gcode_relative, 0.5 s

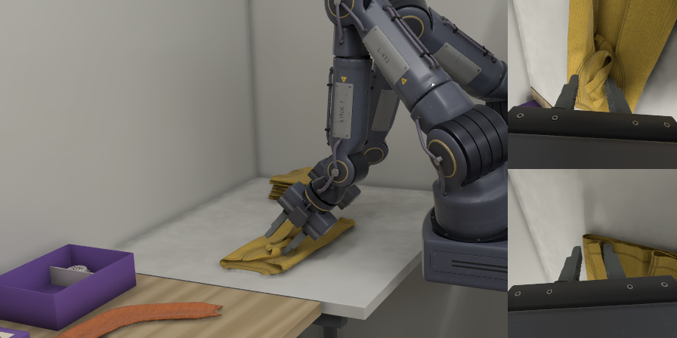R 504 -86 810, 68 0 -73, -73 0 -68, 30. L 463 142 815, 68 0 -73, -73 -1 -68, 38. Base. Camera -308 1589 1362, 48 -85 -23, -87 -48 -5

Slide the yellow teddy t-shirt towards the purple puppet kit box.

T1 G91 G1 X-14.7 Y0.1 Z4.3 A-0.2 B2.4 C0.0 S30.3
T2 G91 G1 X-0.5 Y0.8 Z4.9 A0.2 B11.6 C0.0 S49.4
